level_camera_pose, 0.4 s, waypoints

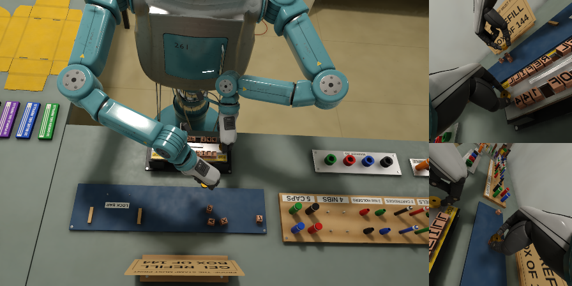R 62 903 327, 2 100 -2, 90 -2 -43, 9, tips 15 29 124, 15 61 125, 7 44 63. L 119 930 470, 0 100 -2, -18 2 98, 9, tips 15 -30 124, 15 -62 125, 7 -45 63. Base. Camera 1017, 9 89 46, 100 -10 0
R515726332502600498590498457009t500500500i500500500m500500500 L530732367500600498482502598009t500500500i500500500m500500500 B500500500

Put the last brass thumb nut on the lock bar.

R501726344502600499597498474000t501510498i501490497 L530733367500600497482503598000t502489497i502509497
